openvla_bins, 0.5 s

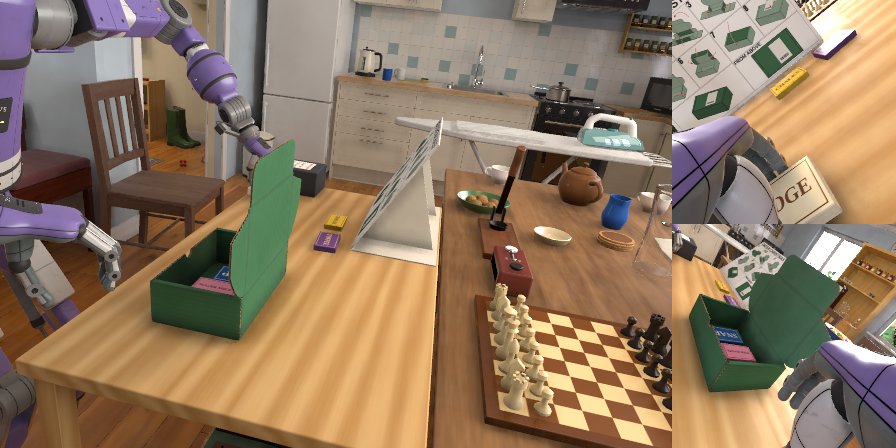R -317 74 588, 12 86 49, 84 -36 42, 52, tips 15 13 125, 21 80 125, 4 80 125, -13 81 122. L -199 -100 1342, -10 93 36, -95 -20 25, 50, tips 16 -11 124, 22 -75 125, 4 -76 126, -13 -76 122. Base. Camera 1230, 11 -92 -36

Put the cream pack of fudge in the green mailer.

128 128 128 128 128 128 138 128 128 128 128 128 128 128 128 128 128 128 128 129 118 124 128 128 128 93 128 128 128 128 128 128 128 128 128 128 128 128 128 128 128
